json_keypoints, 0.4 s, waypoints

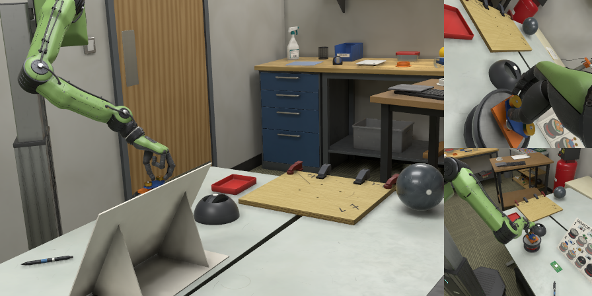R 308 -463 883, 1 -16 -99, 95 -31 6, 28, tips 16 24 124, 24 66 125, 6 67 124, -10 43 56. Base. Camera 134 -2298 1446, 20 95 -25, 97 -22 -5
{"arm": {"points": [306.2, -444.2, 1001.9, 285.3, -455.5, 881.9, 330.7, -470.5, 884.9], "thumb": [16.2, 23.9, 123.7], "index": [24.0, 66.4, 124.6], "middle": [6.3, 67.1, 124.4], "ring": [-10.2, 42.8, 56.1]}, "base": [0.0, 0.0, 0.000]}

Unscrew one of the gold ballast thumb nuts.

{"arm": {"points": [309.5, -468.0, 1003.6, 299.8, -441.2, 884.3, 320.2, -486.9, 882.9], "thumb": [15.4, 23.7, 124.8], "index": [24.0, 68.4, 124.6], "middle": [6.3, 69.1, 124.4], "ring": [-10.2, 41.7, 61.4]}}
